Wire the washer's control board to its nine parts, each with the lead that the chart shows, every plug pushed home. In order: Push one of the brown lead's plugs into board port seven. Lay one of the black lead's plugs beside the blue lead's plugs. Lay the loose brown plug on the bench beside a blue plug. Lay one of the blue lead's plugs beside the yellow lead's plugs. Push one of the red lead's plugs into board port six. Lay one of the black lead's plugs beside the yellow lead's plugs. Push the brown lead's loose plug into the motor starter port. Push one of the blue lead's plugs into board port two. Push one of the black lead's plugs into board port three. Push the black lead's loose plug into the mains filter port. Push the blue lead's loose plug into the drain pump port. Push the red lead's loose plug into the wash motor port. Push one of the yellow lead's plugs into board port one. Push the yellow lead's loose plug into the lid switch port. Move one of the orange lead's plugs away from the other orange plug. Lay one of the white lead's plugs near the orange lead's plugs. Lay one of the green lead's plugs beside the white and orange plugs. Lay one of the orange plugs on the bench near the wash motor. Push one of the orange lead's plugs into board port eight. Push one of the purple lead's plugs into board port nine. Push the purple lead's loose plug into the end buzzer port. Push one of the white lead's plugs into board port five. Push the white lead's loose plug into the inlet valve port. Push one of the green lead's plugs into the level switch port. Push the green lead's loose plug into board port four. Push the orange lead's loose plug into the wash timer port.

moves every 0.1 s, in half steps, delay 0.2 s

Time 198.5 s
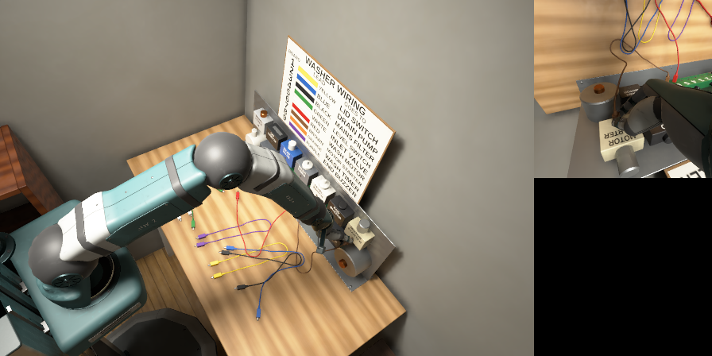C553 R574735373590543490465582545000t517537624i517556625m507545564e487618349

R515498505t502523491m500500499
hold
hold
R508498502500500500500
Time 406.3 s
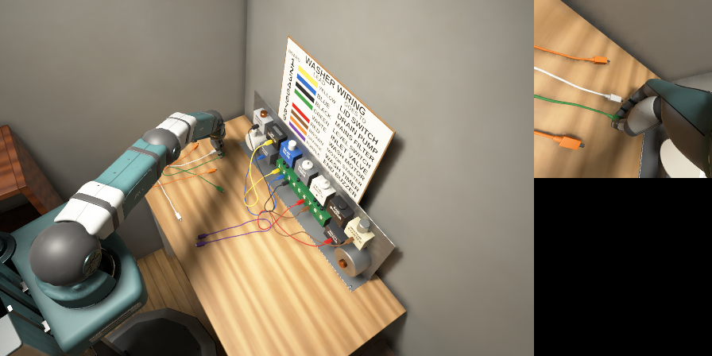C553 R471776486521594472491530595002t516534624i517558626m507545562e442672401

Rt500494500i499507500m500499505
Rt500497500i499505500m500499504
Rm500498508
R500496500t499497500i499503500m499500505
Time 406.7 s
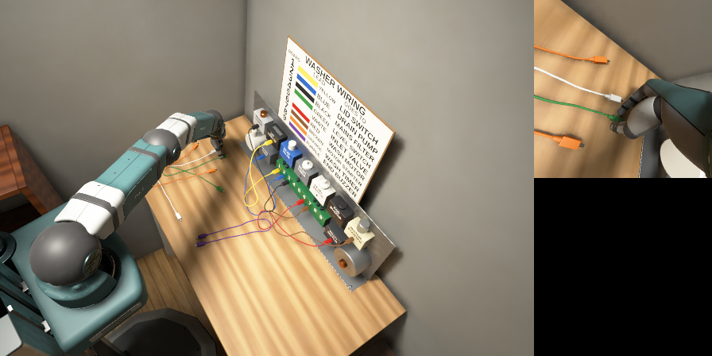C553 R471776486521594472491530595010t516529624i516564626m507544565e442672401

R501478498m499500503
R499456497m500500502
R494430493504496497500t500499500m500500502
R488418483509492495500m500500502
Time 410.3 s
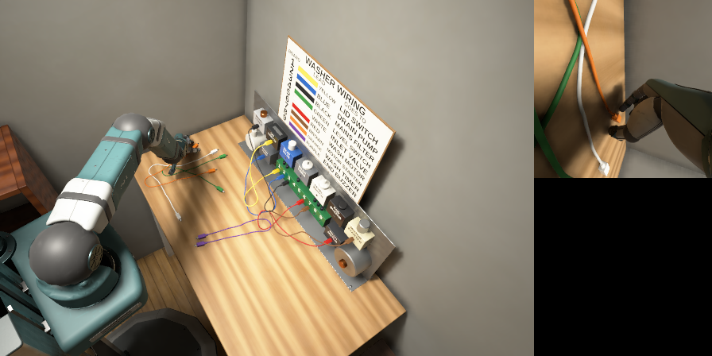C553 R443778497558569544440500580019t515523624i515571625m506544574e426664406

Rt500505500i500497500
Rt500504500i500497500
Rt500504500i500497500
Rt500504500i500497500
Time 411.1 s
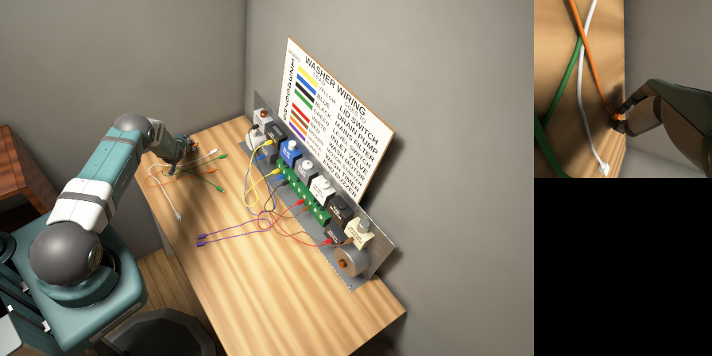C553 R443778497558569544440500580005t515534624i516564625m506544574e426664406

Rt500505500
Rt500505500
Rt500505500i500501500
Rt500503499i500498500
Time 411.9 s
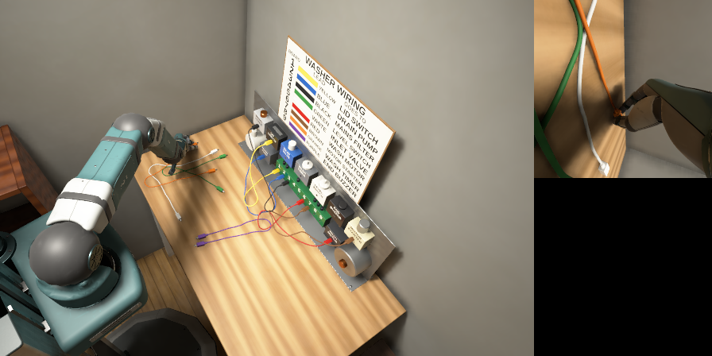C553 R442778497558569544440500580000t516542624i516565625m506544572e426664406

Rm500500497
Rm500500497
Rm500500497
hold
Rm500500497
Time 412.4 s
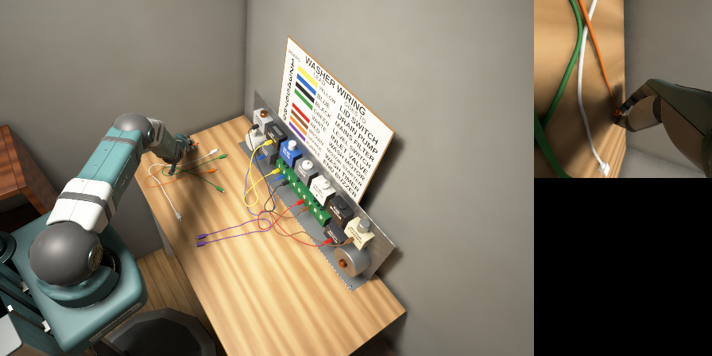C553 R442778497558569544440500580000t516542624i516564625m507544568e426664406

hold
R500496500m500500497
R498478495499502502500
R498462490498502504500
R500468491
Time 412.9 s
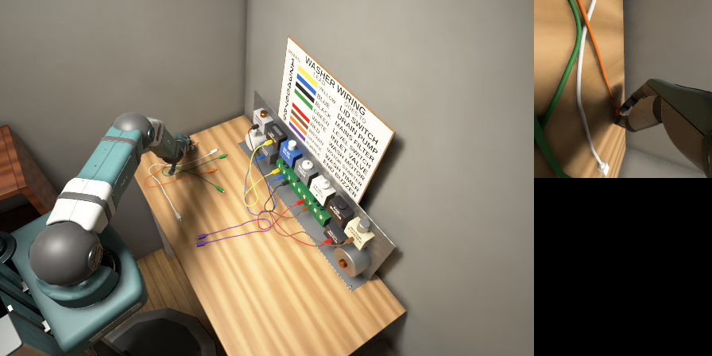C553 R442776497558569543440500580000t516542624i516564625m507544564e426662406

hold
hold
hold
R498462481498502504500
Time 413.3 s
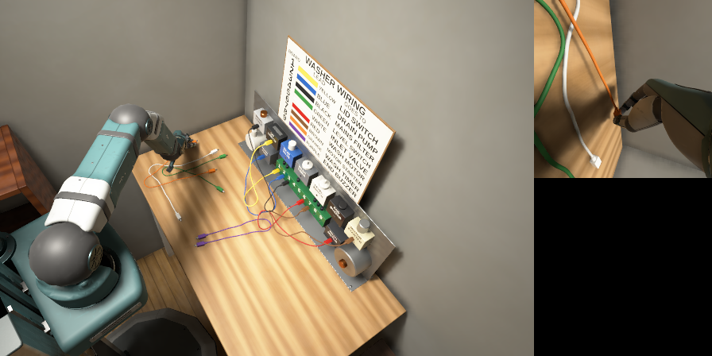C553 R442772496557570543441500580000t516542624i516564625m507544563e426657406

R496422463497506507500
R496402452496506509500
R499404446496508509500
R504408440495510511500
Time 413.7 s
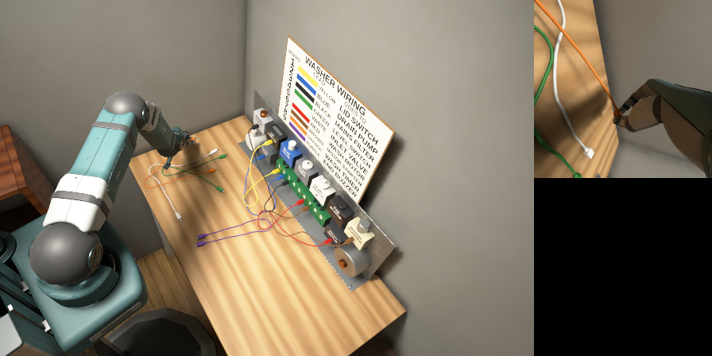C553 R441760489555573540443499582000t516542624i516564625m507544563e426642405

R513412435493512510500
R528424427492516512500
R542438420494520513500
R553450416494522513500t500512495m500501499
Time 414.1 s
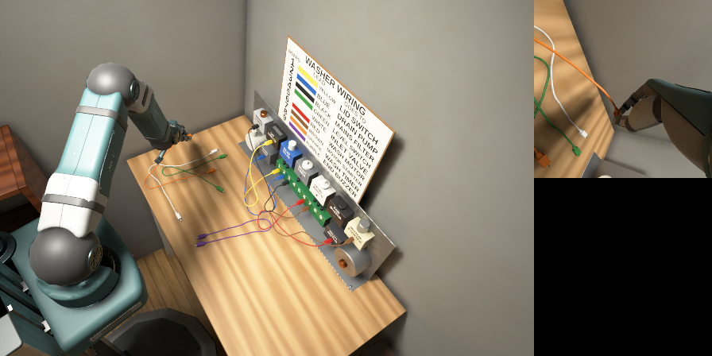C553 R443742476552579533450497586000t516542624i515564625m507544563e427620398

R560456415495524511500
R562458414495524511500
R563458413495526511500
R563458413494528513500
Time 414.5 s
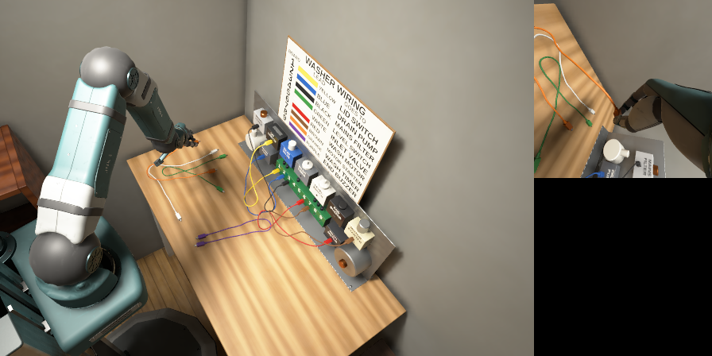C553 R452734460550583524463496593000t516543624i515564625m507545562e431609391

R562458414494528513500
R563460413497530512500
R568464412497530512500
R571474414497532512500
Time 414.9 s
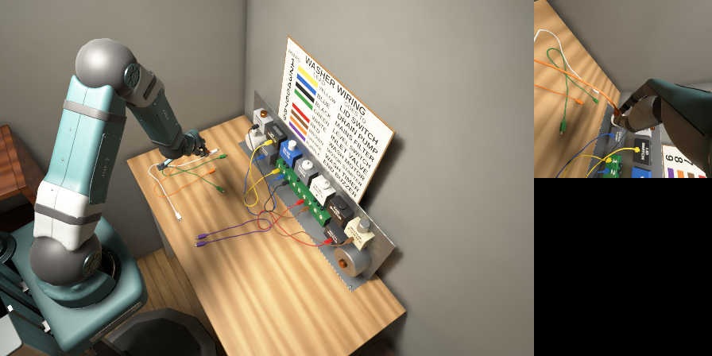C553 R465724440545589510484497599000t516543624i515564625m507545562e437595377

R577482417497534512500
R583490417498536510500
R586498416498536510500
R587500417500538509500
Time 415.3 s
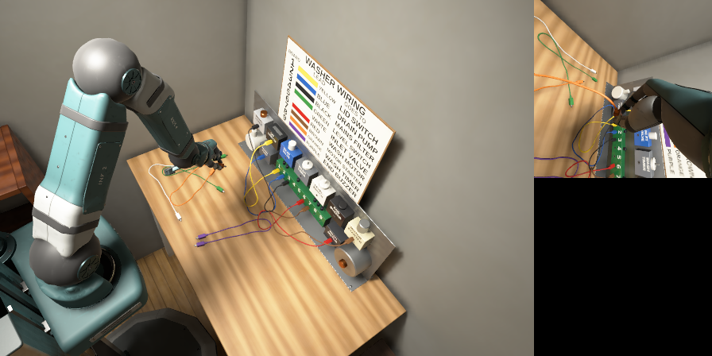C553 R479720423539592499508498600000t516543624i515564625m507545562e443589367

R587502417500538509500
R586502416500538509500
R586500416500538509500
R586500416500538509500
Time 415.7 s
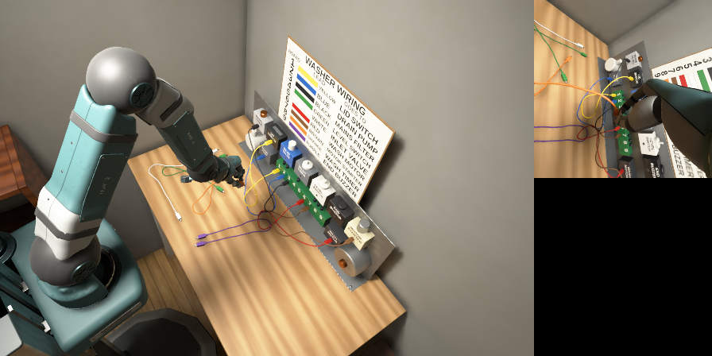C553 R495721407531595490534499594000t516543624i515564625m507545562e451588359

R588500416500538509500i502485495
R588500416500538509500
R586500415502538510500
R585502414503536508500
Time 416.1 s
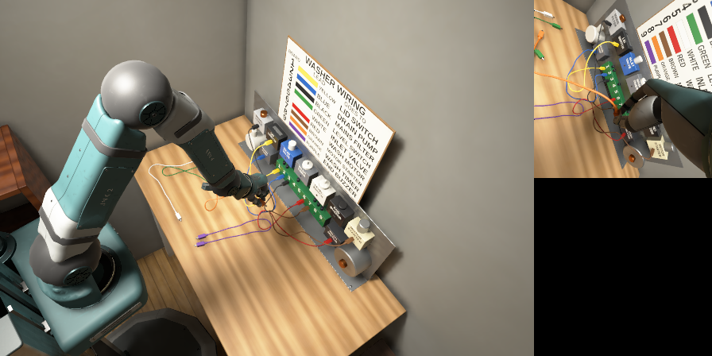C553 R512721390520597484558502582000t516542624i515564625m507545562e458588352

R585502414503536508500
R585504414503536508500
R579512416503534508500t500512496
R560542424504530506500
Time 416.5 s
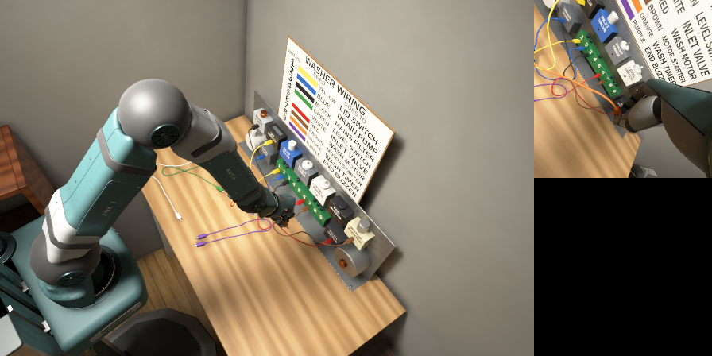C553 R528721374509598482577504564000t516542624i515564625m507545562e465590344

R537572440504524506500
R510594460504516506500
R491604476503510504500
R481608484503508504500
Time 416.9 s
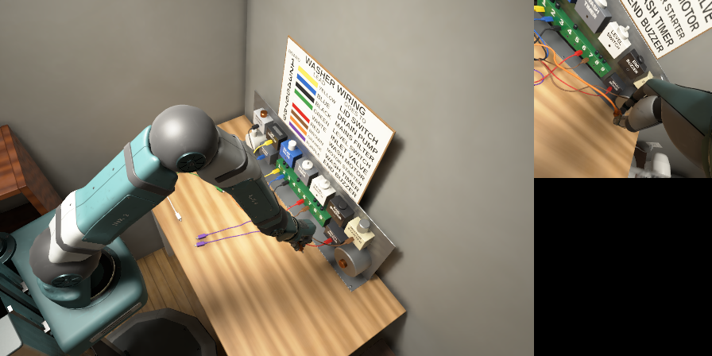C553 R536732363502599484586507550000t515542624i515564625m507545562e474597341

R478608485503508504500
R478606485503508504500
R481602484503508504500
R485588480503510504500
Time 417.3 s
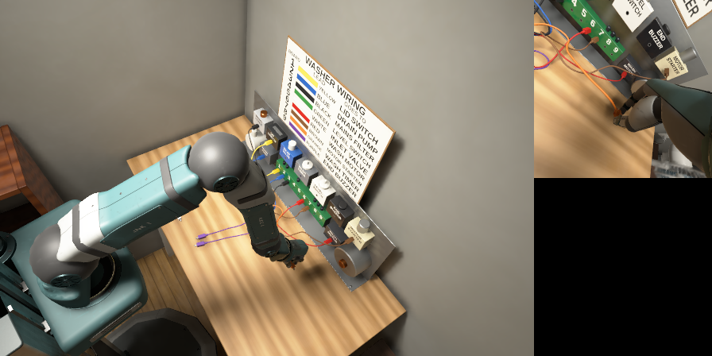C553 R532754359497599486589509545000t515542624i515564625m507545562e486612343

R491570472503510504500
R498548466502512501500
R503530466502510501500
R503514479500506500500
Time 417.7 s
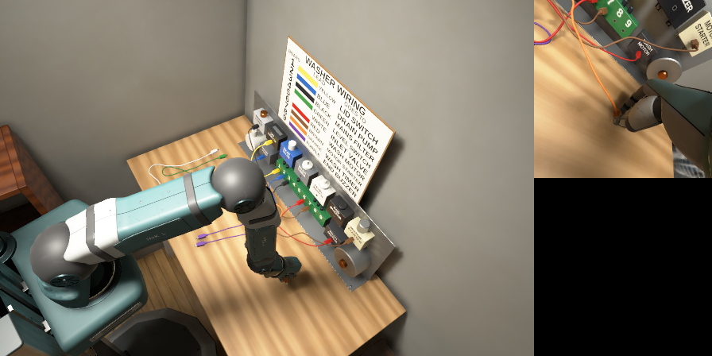C553 R529772354493599488592511538000t515542624i515564625m507545562e494630342

R502502492500502500500t499509497i502489497
Rt500503499i501496499
Rt500499500i500501500
Rt501497500i500503500
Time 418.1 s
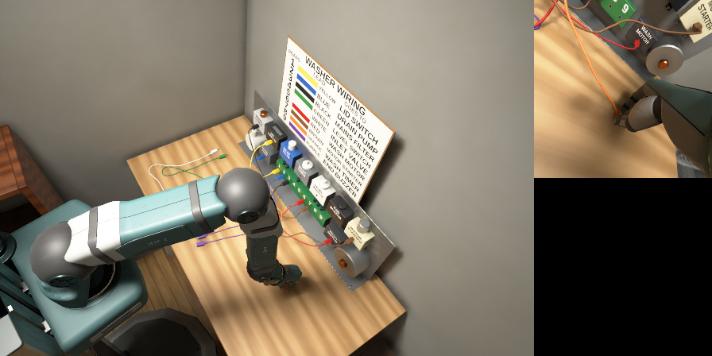C553 R530774351493599488593511535000t515541624i515564625m507545562e495631341

Rt500496500i500504500
hold
Rt500491500i500501500m500499503
Rt500492500i500497500m500498507
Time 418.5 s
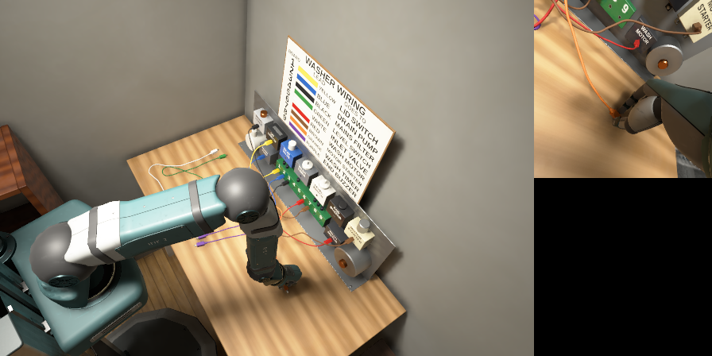C553 R530774351493599488593511535004t515538624i515569625m507545562e495631340

Ri500496500m500499509
Rt500497500
Rm500500502
Rm499500502
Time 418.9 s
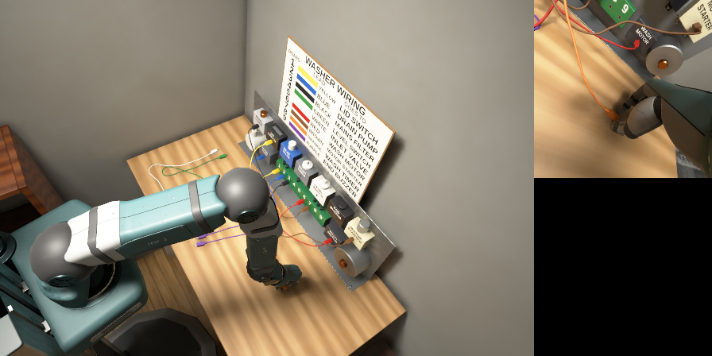C553 R530774351493599488593511535010t515530624i515566625m507543571e495631341

Rm499500502
Rt500496500i500503500m500500502
R500484500m500500502
R500462500
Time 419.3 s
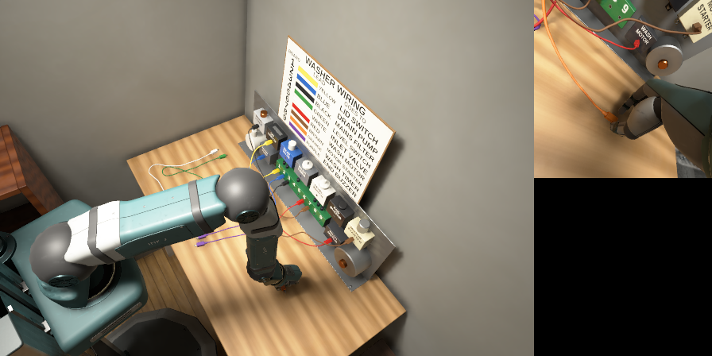C553 R530774351493599488593511535011t515529624i515566625m506543573e495631341

R500436500
R499420502
R487418523504500500500
R473428549510500498500
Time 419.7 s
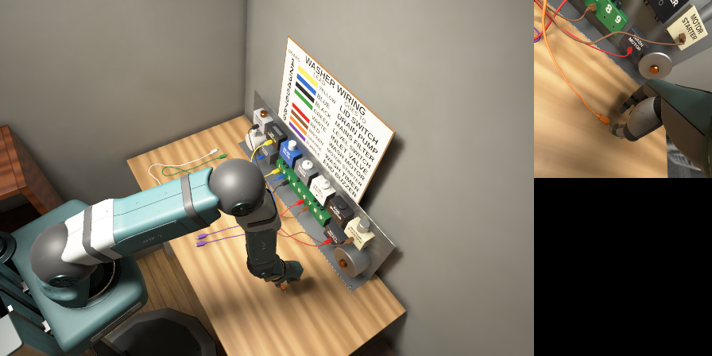C553 R530762351493599488593511535015t515526624i516568625m506543574e491620340

R460452572512500497500
R453474586517500497500
R450486593519500498500
R449490595519498498500
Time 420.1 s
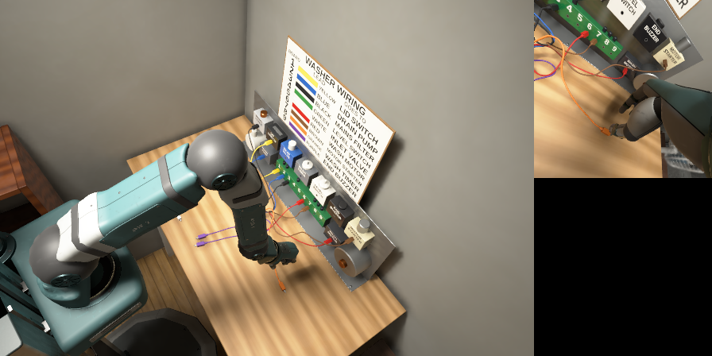C553 R523751365495600497593505536015t515526624i516568625m506543574e484611347

R448492597518498500500
R448492597520498500500
R448490597522498501500
R446490596521496503500
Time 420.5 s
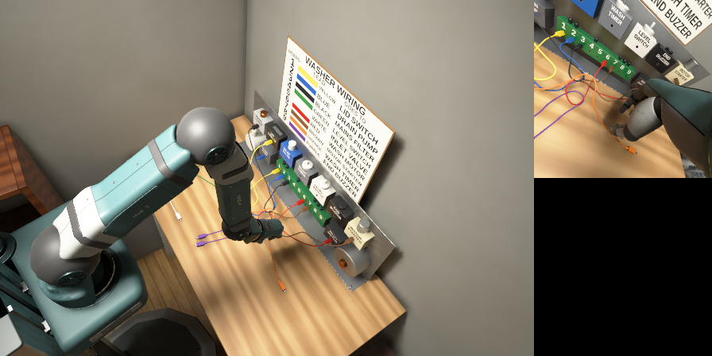C553 R514749382496600509593500537015t515526624i516568625m506543574e479610355

R447492594521496503500
R449492595521498503500
R448492597522498506500
R448490597521498508500
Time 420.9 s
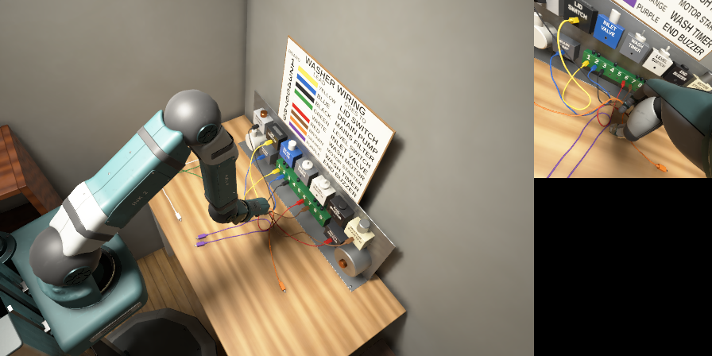C553 R502747404494597525592496539015t515526624i516568625m506543574e471611369

R448490597521498508500
R449490595521498508500
R448492593522498510500
R448492593521498512500
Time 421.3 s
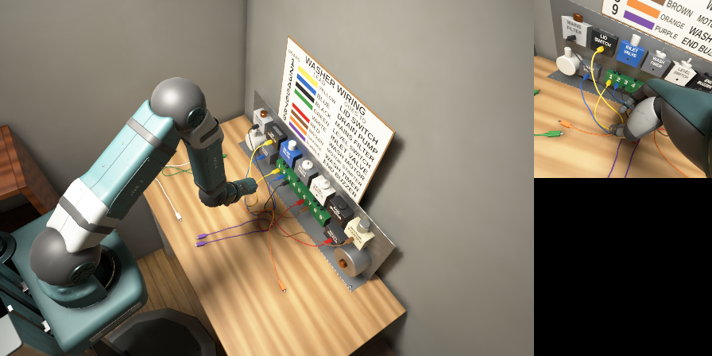C553 R493745422489592537592495540015t515526624i516568625m506543574e465612376

R449492595521498512500
R449492595521500512500
R451500590518500513500
R455508581516500512500
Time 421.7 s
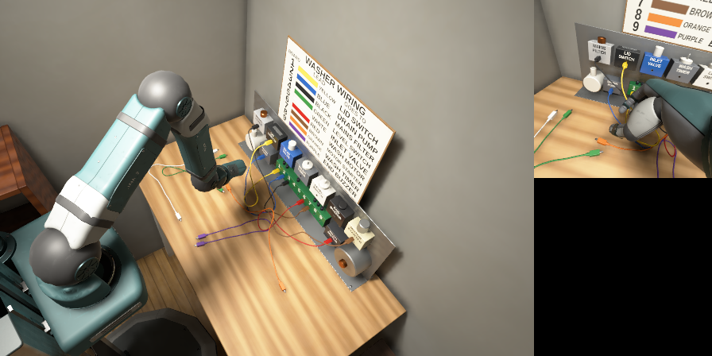C553 R481743445481584551592497540015t515526624i516568625m506543574e455616386

R467520557513500510500
R481528531
R492522512504500502500
R499510502
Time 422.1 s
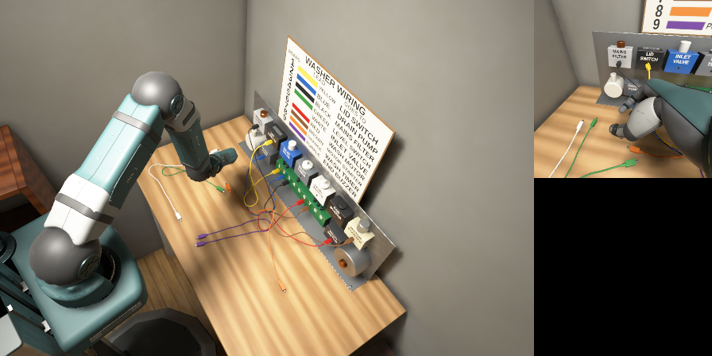C553 R474747458475577558592500540015t515526624i516568625m506543574e451623392

hold
hold
hold
R500500500
hold
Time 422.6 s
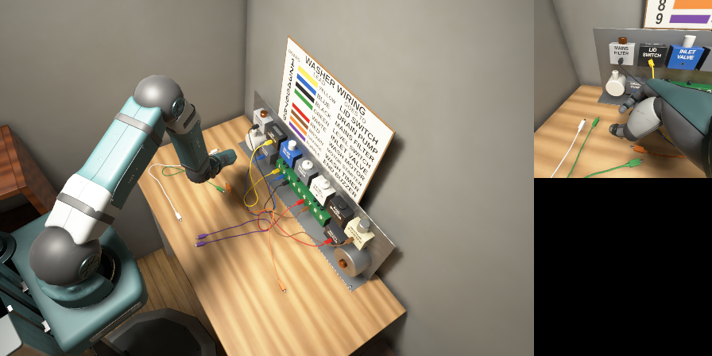C553 R473748458475577559592500539015t515526624i516568625m506543574e451625393

hold
R503522493495498497500t500504500i500496500
R509544486489494495500
R513562482484492492500t500503500i500499500
R516570479482490491500t501507498i501494498m500500498
R516574476482490491500t500502499i500497499m500501500
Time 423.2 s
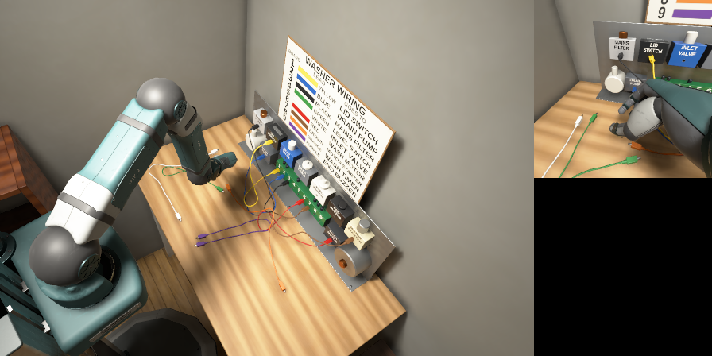C553 R474754456475580554591500542010t515529624i516565625m506543574e453630394

R515568478484492492500t500507498i500493498m500500498
R511558485489494495500t501510497i501490497m500500497
R510548489t501511497i502489497
R510538487498502499500t500493502i499508502m500500502
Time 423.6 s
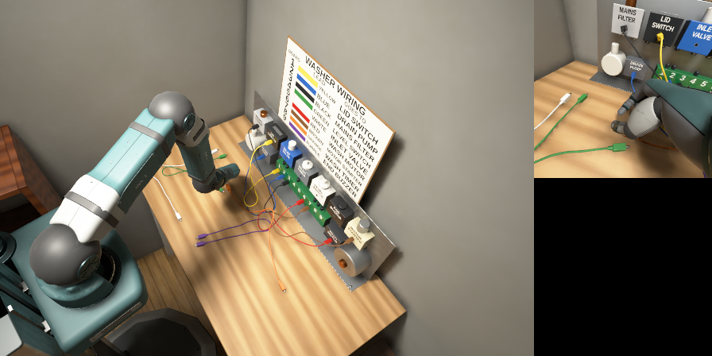C553 R477769452477588542588500548002t515535623i516559623m506543573e456640395

R512528484i498510504m500500502
R512516479500504500500t499491503i498509503m500500502
R510508478500504500500t499496501m500500502
R507502486
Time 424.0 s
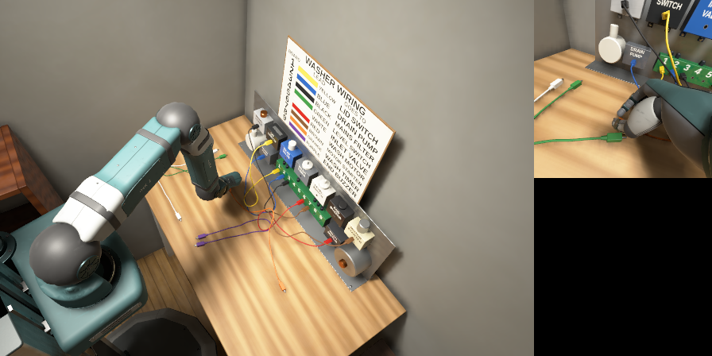C553 R479776449478588541588500547004t516534623i516561625m506543573e458645395

Rm500500501
hold
Rt500505500i500494500
Rt500504500
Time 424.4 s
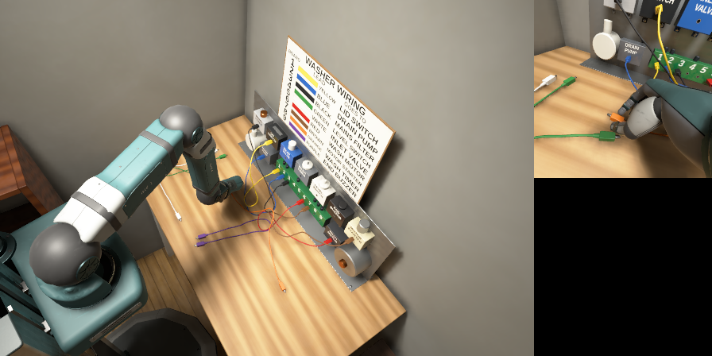C553 R480777446478588541589500546009t515530624i515564626m506543575e459646394

Rt500504500i501494500
Rt500504500i501494500
Rt500500499i500498499
Rt501506498i501493497m500500498
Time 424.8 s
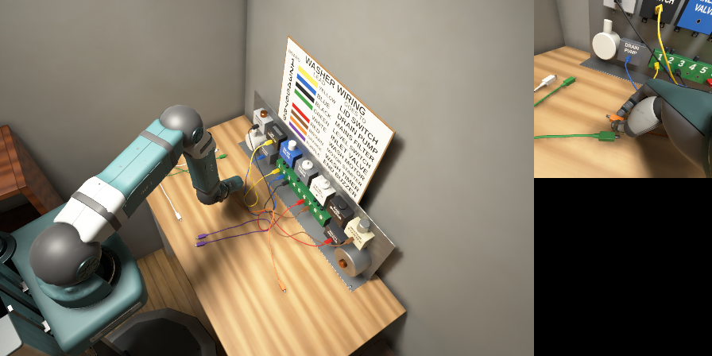C553 R480777446478588541589500546002t515534624i516558626m506543575e459645394

Rt501512496i502488495m500500497
Rt502516495i503485494m500500497
Rm500500497
Rm500500497
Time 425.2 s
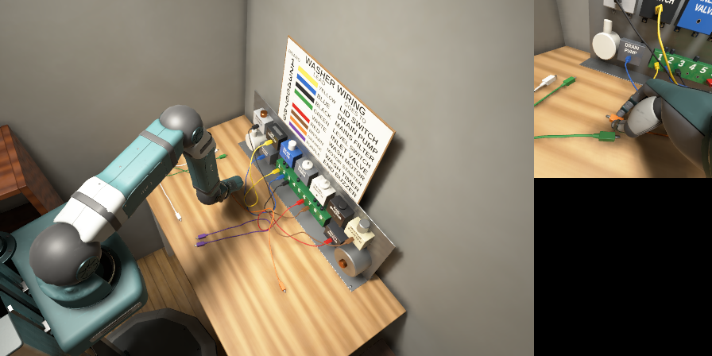C553 R480777446478588541589500546000t515535624i516556625m506543572e459645394

Rt501512496i501488496m500500497
Rt501507498i500493498m500500497
Rt501506498i500495498m500500497
Ri501494498m500500497
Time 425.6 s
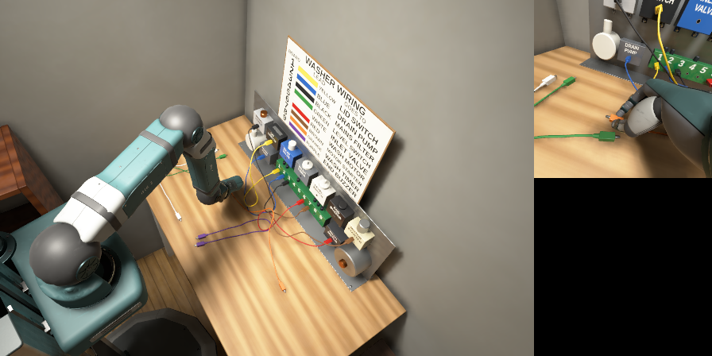C553 R480777446478588541589500546000t515535624i516556625m506544568e459645394

Rm500500497
R501502498502502501500t501505499i501495499m500501498
R501502498505506503500t501504499i501496499
R501502498511510505500t501503499i500496499m500500501
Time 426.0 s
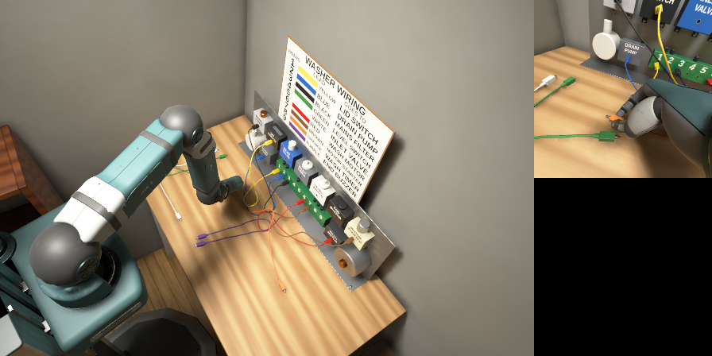C553 R481777446478588542589500545001t515534624i516557626m507544565e459646394

R502504496519516507500m500500502
R502506496524520509500
R500506496528520511500
R500504496529520509500
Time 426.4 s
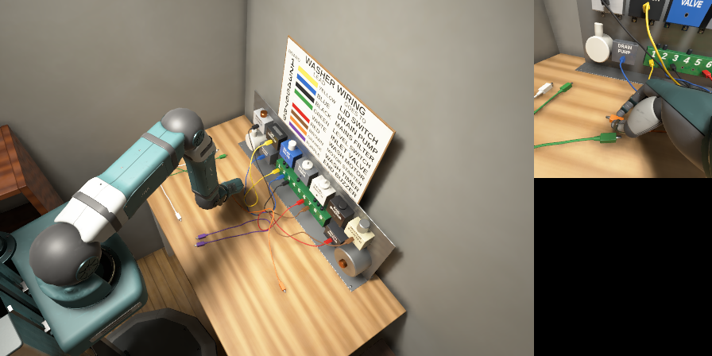C553 R481777446479583552593500538002t516534624i516557626m507544566e460648394

R501506494531518510500t500505499
R500506496532516508500i501495498
R502508496526512506500
R501508498520508505500
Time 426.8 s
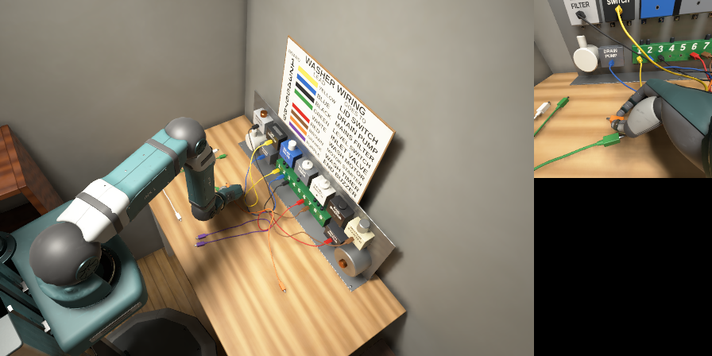C553 R481778446482566573597500524002t516534624i516557626m507544566e460657395

R501508498512504503500
R500508500
hold
hold
